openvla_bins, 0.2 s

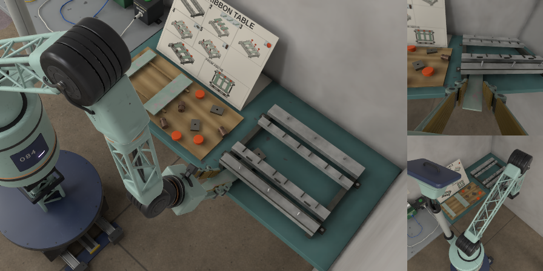R 48 143 1449, 56 -4 82, 61 70 -38, 48. Base. Camera 1349, 5 -51 -86

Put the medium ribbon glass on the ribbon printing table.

106 141 119 128 128 128 50 128 128 128
